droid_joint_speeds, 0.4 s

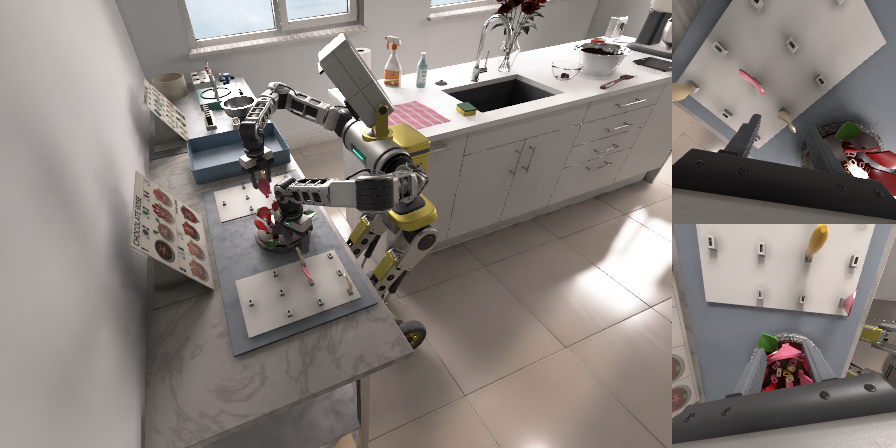R joints 115 42 -106 104 -72 89 -49, 425 -178 171, -2 -3 -100, -95 -31 3, 49. L joints 125 37 -125 112 112 -71 94, 403 159 129, 0 1 -100, 54 -84 -1, 62. Torso joints 321. Base. Camera 569 965 895, -27 -71 -65, -92 39 -5

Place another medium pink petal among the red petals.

[0.07, -0.38, -0.10, 0.14, 0.13, -0.22, 1.59, 0.59, -0.04, 0.46, 0.02, 0.00, -0.17, -0.19, -1.49, 0.43, -0.001, 0.000, 0.000, 0.000]
